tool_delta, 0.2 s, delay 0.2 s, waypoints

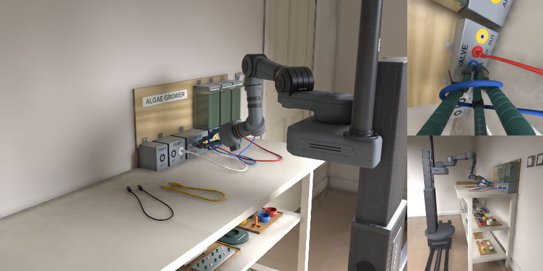R -10 493 1836, -74 42 53, 68 45 58, 16. Base. Camera 1414, 0 24 97, 100 1 0

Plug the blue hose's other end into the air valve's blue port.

R510492521502504499484 B500499500
